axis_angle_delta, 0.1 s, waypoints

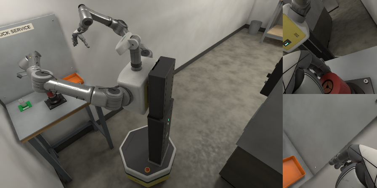R 594 -130 1190, 0 0 -100, 100 0 0, 104, tips 9 -10 133, 25 112 135, 7 113 135, -11 113 131. L 661 222 989, 0 -1 -100, 100 6 0, 62, tips 12 -12 134, 25 -90 135, 7 -90 135, -11 -90 131. Base. Camera -335 735 1751, 33 -65 -68, -91 -41 -4

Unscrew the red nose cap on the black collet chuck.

right position: 0.1 0.1 0.0
left position: 0.0 0.1 -0.1; rotation: 0.39 -0.14 0.91 1.1; gripper: 6.2; thumb: 0.0 0.0 0.0; index: 0.0 0.0 0.0; middle: 0.0 0.0 0.0; ring: 0.0 0.0 0.0
base: 0.1 -0.1 0.0
